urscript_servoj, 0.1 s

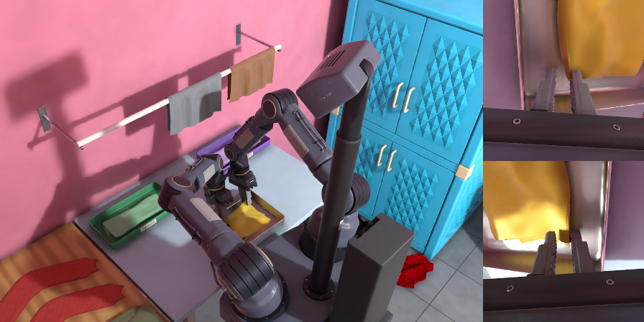R joints -2 66 -14 81 -11 49 -83, 478 -215 37, -27 1 -96, 96 -2 -27, 16. L joints -7 94 44 54 -61 77 -35, 480 -96 36, -28 1 -96, -96 2 28, 16. Torso joints 590. Base. Camera -445 721 1351, 54 -53 -65, -69 -72 2
servoj([-0.0350, 1.1470, -0.2403, 1.4203, -0.1838, 0.8474, -1.4531]) # right
rq_move(217) # right
servoj([-0.1219, 1.6489, 0.7660, 0.9489, -1.0729, 1.3374, -0.6170]) # left
rq_move(219) # left
set_torso([0.590])
set_base([0.000, 0.000, 0.0000])

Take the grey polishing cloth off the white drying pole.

servoj([-0.0641, 1.0750, -0.2535, 1.5105, -0.2014, 0.7494, -1.4316]) # right
rq_move(205) # right
servoj([-0.1049, 1.5867, 0.7769, 1.0615, -1.1408, 1.2848, -0.5359]) # left
rq_move(207) # left
set_base([0.000, 0.000, -0.0002])
